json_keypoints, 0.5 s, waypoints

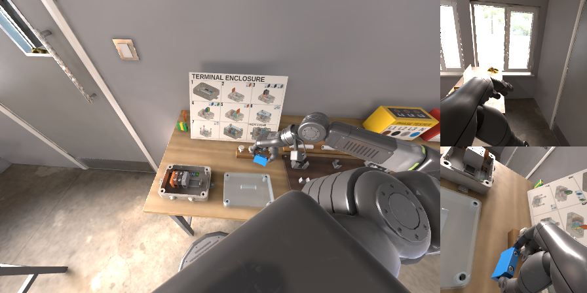R 254 -365 72, 0 0 -100, 87 50 0, 30, tips 15 15 124, 16 75 125, 6 43 71, -10 40 62, -21 40 57. L 294 444 449, 74 -9 -66, -40 -86 -33, 96, tips 15 12 123, 21 -106 124, 4 -106 125, -13 -107 122, -28 -104 102. Base. Head -32 50. Camera 57 -41 554, 53 -34 -78, -54 -84 0
{"right": {"points": [254.0, -364.1, 191.6, 232.5, -377.0, 71.7, 275.4, -352.2, 71.5], "thumb": [15.2, 14.7, 124.2], "index": [15.5, 75.0, 125.1], "middle": [6.4, 43.5, 70.6], "ring": [-9.9, 40.2, 62.3], "little": [-20.9, 39.9, 56.6]}, "left": {"points": [204.3, 454.4, 528.3, 270.5, 394.1, 429.7, 316.5, 493.4, 468.0], "thumb": [15.0, 12.0, 123.1], "index": [21.1, -105.6, 124.2], "middle": [4.0, -106.2, 125.3], "ring": [-12.6, -106.9, 121.5], "little": [-28.2, -104.4, 102.2]}, "base": [0.0, 0.0, 0.000], "head": [-0.565, 0.881]}

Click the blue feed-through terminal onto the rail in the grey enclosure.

{"right": {"points": [258.5, -349.5, 338.5, 242.9, -358.1, 218.6, 272.9, -340.8, 218.4], "thumb": [16.1, 33.8, 121.1], "index": [17.1, 55.6, 121.1], "middle": [6.4, 43.5, 65.7], "ring": [-9.9, 41.1, 57.9], "little": [-21.2, 40.8, 53.4]}, "left": {"points": [204.2, 454.9, 528.2, 270.4, 394.4, 429.6, 316.4, 493.9, 467.8]}}
